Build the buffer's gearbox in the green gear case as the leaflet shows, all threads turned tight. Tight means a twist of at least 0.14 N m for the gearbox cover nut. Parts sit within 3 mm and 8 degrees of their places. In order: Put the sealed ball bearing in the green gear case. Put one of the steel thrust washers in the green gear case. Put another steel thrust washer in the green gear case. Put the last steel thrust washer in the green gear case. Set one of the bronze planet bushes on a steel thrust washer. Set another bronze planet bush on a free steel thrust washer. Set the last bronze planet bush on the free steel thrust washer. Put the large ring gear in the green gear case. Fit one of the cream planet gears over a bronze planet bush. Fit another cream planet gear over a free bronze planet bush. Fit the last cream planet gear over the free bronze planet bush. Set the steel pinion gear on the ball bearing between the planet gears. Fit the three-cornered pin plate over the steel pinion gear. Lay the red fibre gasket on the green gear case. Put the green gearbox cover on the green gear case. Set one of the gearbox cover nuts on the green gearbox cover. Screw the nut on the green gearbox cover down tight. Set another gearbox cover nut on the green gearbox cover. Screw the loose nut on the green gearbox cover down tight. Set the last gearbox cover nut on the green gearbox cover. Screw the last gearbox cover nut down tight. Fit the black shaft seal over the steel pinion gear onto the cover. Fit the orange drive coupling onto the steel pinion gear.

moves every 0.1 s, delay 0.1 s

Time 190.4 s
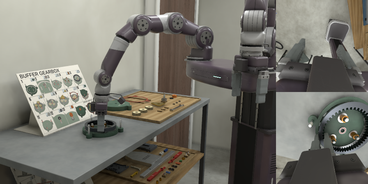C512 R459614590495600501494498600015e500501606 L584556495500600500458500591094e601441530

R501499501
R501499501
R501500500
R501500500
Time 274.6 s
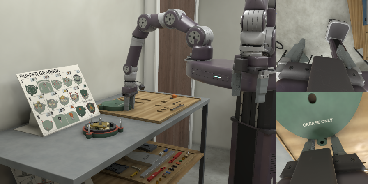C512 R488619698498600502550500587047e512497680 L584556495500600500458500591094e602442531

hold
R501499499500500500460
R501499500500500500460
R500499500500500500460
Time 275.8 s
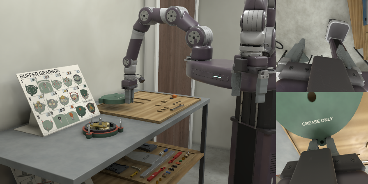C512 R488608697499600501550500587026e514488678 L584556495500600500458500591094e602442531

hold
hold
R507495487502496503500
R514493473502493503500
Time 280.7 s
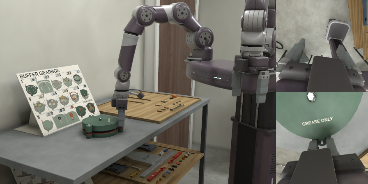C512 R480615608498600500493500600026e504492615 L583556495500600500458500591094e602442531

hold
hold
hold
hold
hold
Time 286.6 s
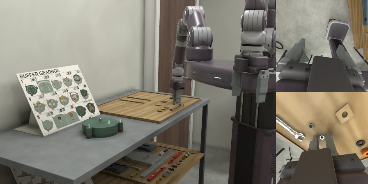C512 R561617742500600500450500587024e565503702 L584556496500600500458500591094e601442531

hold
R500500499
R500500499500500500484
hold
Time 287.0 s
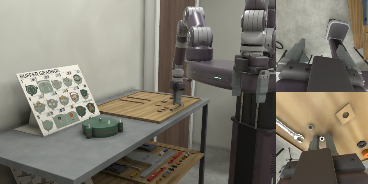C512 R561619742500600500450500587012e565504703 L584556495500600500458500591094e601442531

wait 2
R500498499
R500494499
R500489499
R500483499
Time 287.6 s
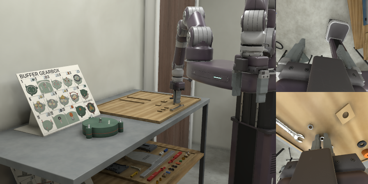C512 R561617742500600500450500587012e565502702 L584556495500600500458500591094e601442531

R500480499
R500486498500500500500
hold
hold
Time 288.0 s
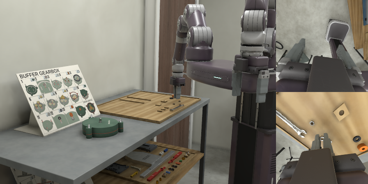C512 R561611742500600500450500587012e565498701 L584556495500600500458500591094e601442531

hold
R491498488500495500500
R482497475500490500500
R475496465500489500500
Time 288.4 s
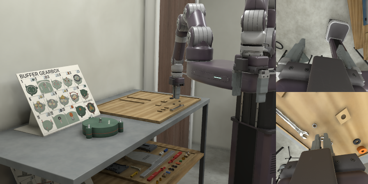C512 R557611737500600500444500583012e563495699 L584556496500600500458500591094e601442531

R470495458500489500500
R468495455500489500500
R468496455499489501500
R468496455499489501500
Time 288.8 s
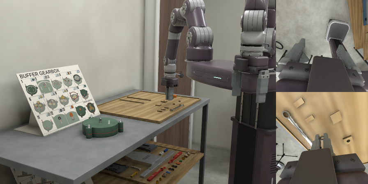C512 R544609719500600501430500572012e553488691 L584556495500600500458500591094e601442531

R468495455499489501500
R469495456499489500500
R469496456499489500500
R468496455499489501500e477494471 Le500499500
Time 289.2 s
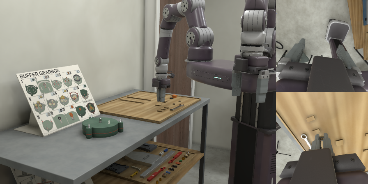C512 R530607699501600501419500559012e541484680 L584556495500600500458500591094e601442531

R468496456499489501500
R468496455499488501500
R468496455499488501500
R468496456499489500500
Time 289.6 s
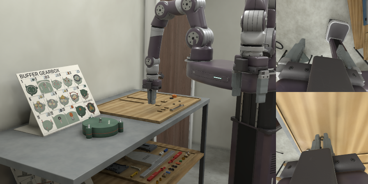C512 R516606680500600501410500544012e531482667 L584556495500600500458500591094e601442531

R467495456499489500500
R467495456499489501500
R467496456499489501500
R467496455499489501500
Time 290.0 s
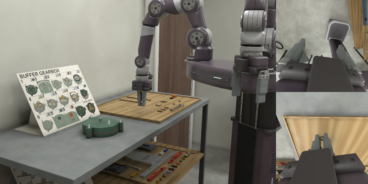C512 R503604663500600501405500530012e525481656 L584556495500600500458500591094e601442531

R468496456499489501500
R468495457499489500500
R468495456499489500500
R467496455499489501500
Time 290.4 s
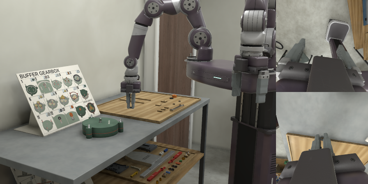C512 R487602641500600501401500512012e516482639 L584556495500600500458500591094e601442531

R467496455499489501500
R467495456499489500500
R467495456499488500500
R467496456499488501500
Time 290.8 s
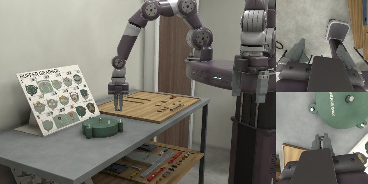C512 R473601621500600501400500494012e511486626 L584556495500600500458500591094e601442531

R468496457499489501500
R468495457499489500500
R468495456499489500500
R468497456499489501500
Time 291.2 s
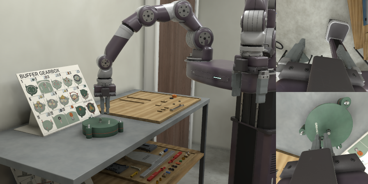C512 R460599604501600501402501479012e507491618 L584556495500600500458500591094e601442531

R469498458499489501500
R474500465499489501500
R481502475499490501500e491520486
R490502487499494501500
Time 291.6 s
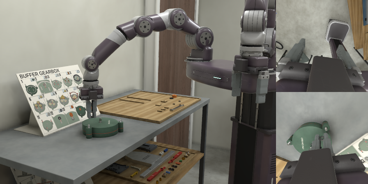C512 R448599587500600500407500463012e503502609 L584556495500600500458500591094e601442531

hold
R500499500
R500498501
R500500501
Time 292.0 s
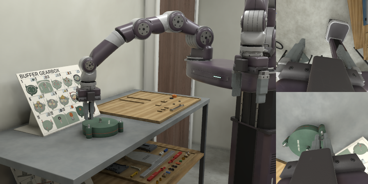C512 R447600585500600500408499460012e501505607 L584556495500600500458500591094e601441530

R501509501
R501516501
R501514501
R501506501
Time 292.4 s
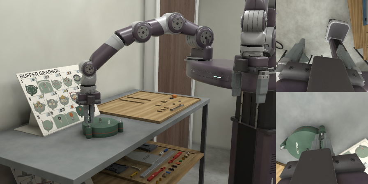C512 R447605585500600500408500460012e500509607 L584556495500600500458500591094e601441530

R501502501
R501501500
R501501500
R501501501
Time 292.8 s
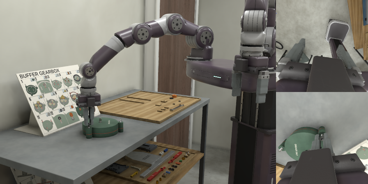C512 R447606585500600500408500460012e500510607 L584556495500600500458500591094e601441530

R501503501
R501504500
R500501500
hold
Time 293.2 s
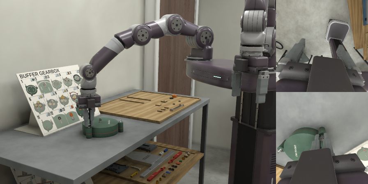C512 R447608585500600500408500460012e500511607 L584556495500600500458500591094e601441530

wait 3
R501499501
R502498501
hold
hold
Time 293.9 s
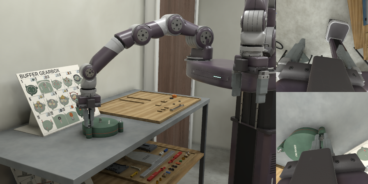C512 R447607585500600500408499460012e500511607 L584556495500600500458500591094e601441530

R501500501
hold
R501500501
R501501501
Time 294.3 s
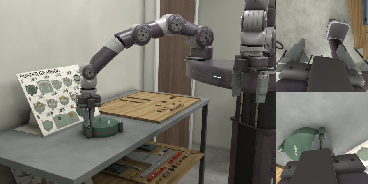C512 R447607585500600500408500460012e500511607 L584556495500600500458500591094e601441530

R501502501
R501502501
R501501501500512500500
R501501500500534500500
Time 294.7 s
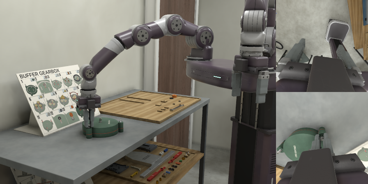C512 R447608585500600500407500462012e500512607 L584556495500600500458500591094e601441530

R501501500500549500500
R501501500500555500500
R501501500500555500500
R501501500500555500500
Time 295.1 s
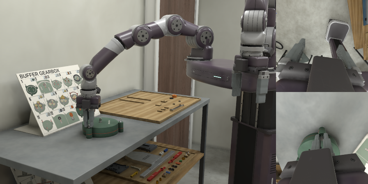C512 R447608585500600500406500534012e500512607 L584556495500600500458500591094e601441530

R501501500500555500500
R501501500500555500500
R501501500500554500500
R501501500500555500500
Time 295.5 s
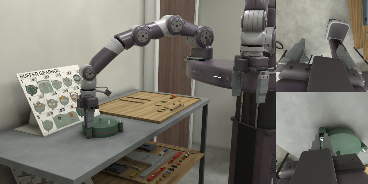C512 R447608585500600500462500592012e500512607 L584556495500600500458500591094e601441530

R501501500500556501500
R501501500500555501500
R501501500499554500500
R501501500499556500500
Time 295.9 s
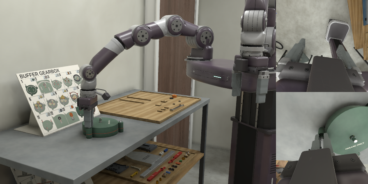C512 R447608585500600501533500594012e500512607 L584556495500600500458500591094e601441530

R501501500500555500500
R501501500500555501500
R501501500500555501500
R501501500500555500500
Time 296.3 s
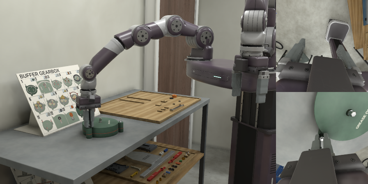C512 R447608585500600500596500528012e500512607 L584556495500600500458500591094e601441530

R501501500500554500500
R501501500500555501500
R501501500500546501500
R501501500500531500500
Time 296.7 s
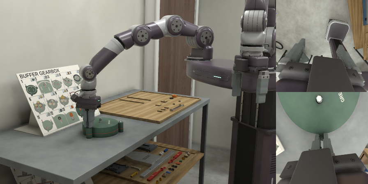C512 R447608585500600500590500457012e500512607 L584556495500600500458500591094e601441530

R501501500500518500500
R501501500499511500500
R501501500499507500510
R501501500500506500509
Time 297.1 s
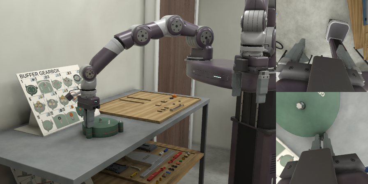C512 R447608585500600500571500430012e500512607 L584556495500600500458500591094e601441530

R500499501500504501500
hold
hold
hold
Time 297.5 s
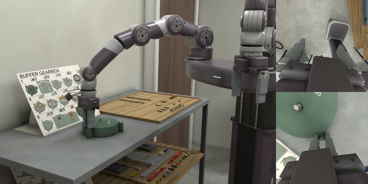C512 R447609585499600500567500426021e500511607 L584556495500600500458500591094e601441530

hold
hold
hold
R501499500500477500500
R501499500500454500500
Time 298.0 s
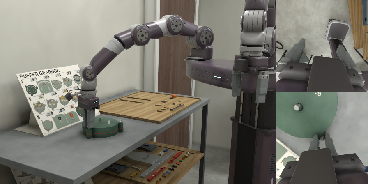C512 R447609585499600500571500429021e500511607 L584556495500600500458500591094e601441530

R501499500500447500500
R501499500500447500500
R501499500500447499500
R501499501500446500500
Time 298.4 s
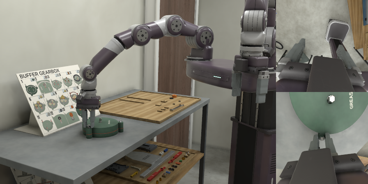C512 R447609585500600500599500513021e500512607 L584556495500600500458500591094e601441530

R501499501500446500500
R501499501500447500500
R501500501500446500500
R501499501500447500500
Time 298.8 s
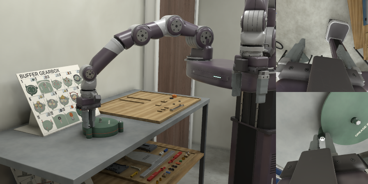C512 R447609585499600500557500582021e500511607 L584556495500600500458500591094e601441530

R501499500500447500500
R501499500500446500500
R501499501500446500500
R501499501500446500500
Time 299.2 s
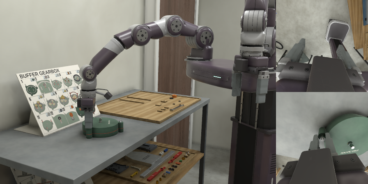C512 R447609585499600500489500599021e500511606 L584556495500600500458500591094e601441530

R501499501500446500500
R501499501500446500500
R501499501500447500500
R501499500500447500500
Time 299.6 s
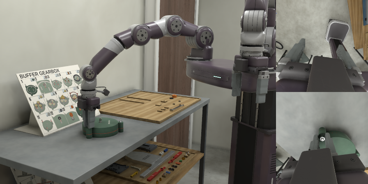C512 R447609585500600499419500559021e500511607 L584556495500600500458500591094e601441530

R501499500500447500500
R500499501500449500486
R500499501500466500500e502505501
hold
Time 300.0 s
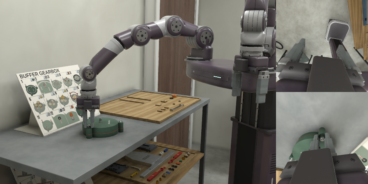C512 R447609585500600500401500484012e500512607 L584556495500600500458500591094e601442531

R501499500500518501500
R501499500500543501500
R501499500500553500500
R501499501500555500500
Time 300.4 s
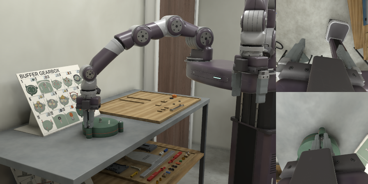C512 R447609585500600500403500524012e500512607 L584556495500600500458500591094e602442531

R501499501500554500500
R501499500500554500500
R501499500500554500500
R502499500500555500500
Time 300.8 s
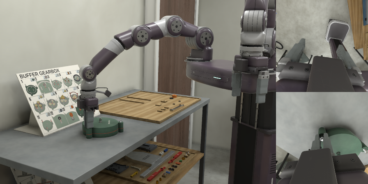C512 R447609585500600500453500588012e500512607 L584556495500600500458500591094e602442531

R502499500500554500500
R502499500500554500500
R502499500500555500500
R502499500500554500500
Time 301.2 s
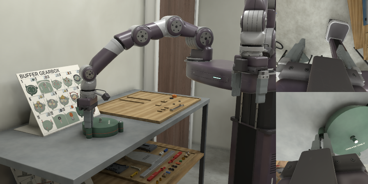C512 R447609585500600500543500590012e500512607 L584556495500600500458500591094e602442531

R502499500500555500500
R501499500500555501500
R501499499500554501500
R501499499500554500500
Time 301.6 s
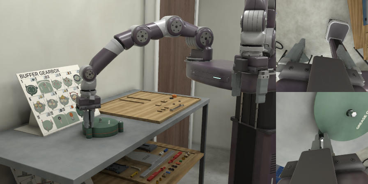C512 R447609586500600500596500527012e500512607 L584556495500600500458500591094e602442531

R501499499499554500500
R501499499500554501500
R501499499500549501500
R501499499500543501500
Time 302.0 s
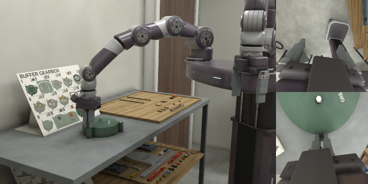C512 R447609586500600500590500457012e500512607 L584556495500600500458500591094e602442531

R501499499500528500500
R501499499499514500510
R501499499499507500509
R501499500500504500500
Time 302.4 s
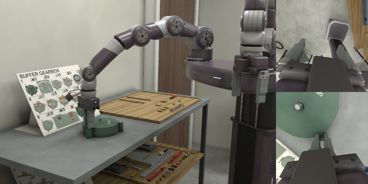C512 R447609585500600500569500428022e500512607 L584556495500600500458500591094e601442531

hold
R501499501
hold
hold
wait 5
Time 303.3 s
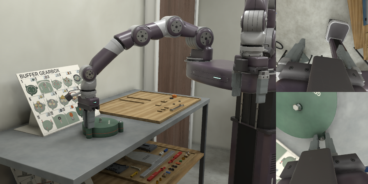C512 R447609585500600500567500426021e500512607 L584556495500600500458500591094e602442531

hold
R501499501500478500500
R501499501500455500500
R501499501500446500500
R501499501499446500500
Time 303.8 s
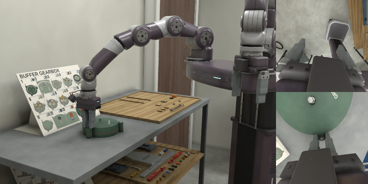C512 R447609585500600500592500462021e500512607 L584556495500600500458500591094e602442531

R501499501499446500500
R501499501500447500500
R501499500500447500500
R501499500500446500500e502505500 Le500499499
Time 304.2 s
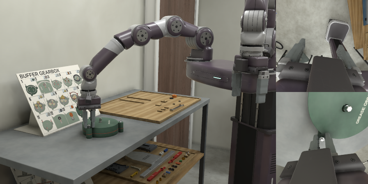C512 R447609585500600500586500551021e500511607 L584556495500600500458500591094e602442531

R501499501500446500500
R501499501500446500500
R500499501500447500500
R501499500500447500500
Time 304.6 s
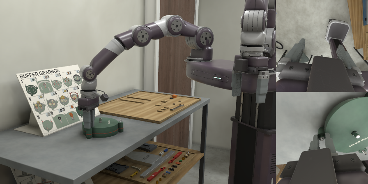C512 R447609585500600500530500595021e500512607 L584556495500600500458500591094e601442531

R501499500500447500500
R501499501500447500500
R501499501500446500500
R501499501500447500500
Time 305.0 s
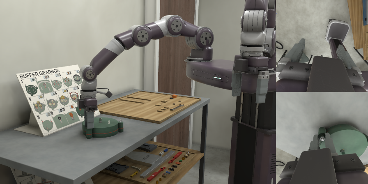C512 R447609585499600500450500587021e500512607 L584556495500600500458500591094e601442531

R501499501500446500500
R500499500500446500500
R500499500500446500500
R501499501500450500486
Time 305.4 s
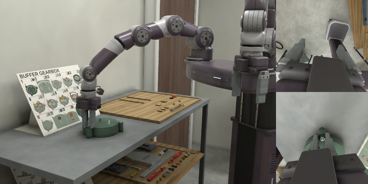C512 R447609585500600500401500512021e500512607 L584556495500600500458500591094e601442531

R502499501500466500500
hold
R501499501500518500500
R501499501500543500500
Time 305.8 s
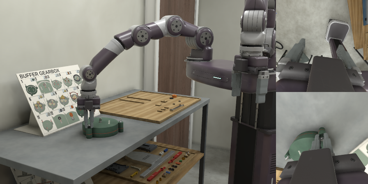C512 R447609585500600500401500487012e500512607 L584556495500600500458500591094e601442531

R501499501500553500500
R501499501500555500500
R501499501500555500500
R501499501500555500500
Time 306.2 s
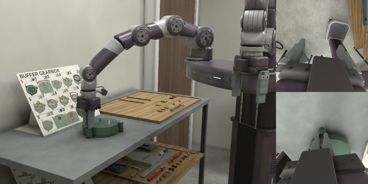C512 R447609585500600500422500562012e500512607 L584556495500600500458500591094e601442531

R501499501500553500500
R502499500500554500500
R502499500500554500500
R502499500500553500500
